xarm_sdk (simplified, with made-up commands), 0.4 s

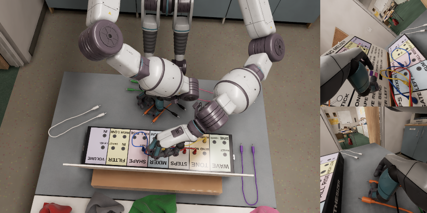R 524 -76 1, 46 -40 -79, -63 -77 2, 12, tips 24 35 134, 26 81 135, 9 54 93. L 789 10 182, 43 -20 -88, -23 92 -32, 12, tips 24 -36 134, 26 -81 136, 9 -54 93. Base. Camera 1063 -10 1194, -43 0 -90, -5 100 3
right.set_servo_cartesian([524.4, -75.8, 1.4, 178.3, -37.8, -38.3])
right.set_gripper_position(83)
right.move_thumb(24.1, 35.4, 133.5)
right.move_index(26.2, 80.8, 135.2)
right.move_middle(8.7, 54.2, 92.6)
left.set_servo_cartesian([788.8, 10.4, 181.7, -159.8, 20.5, -158.4])
left.set_gripper_position(85)
left.move_thumb(24.1, -35.6, 133.5)
left.move_index(26.2, -81.5, 135.5)
left.move_middle(8.9, -54.3, 92.5)
base.move(0.0, 0.0, 0.0)

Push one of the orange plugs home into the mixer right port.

right.set_servo_cartesian([525.8, -77.1, -8.8, 178.5, -37.8, -38.3])
right.move_thumb(24.1, 35.2, 133.6)
right.move_index(26.2, 80.3, 135.1)
right.move_middle(8.7, 54.4, 93.0)
left.set_servo_cartesian([788.5, 10.3, 181.2, -159.8, 20.5, -158.4])
left.set_gripper_position(88)
left.move_thumb(24.1, -35.8, 133.5)
left.move_middle(8.9, -53.7, 92.1)
base.move(-0.1, 0.1, 0.0)
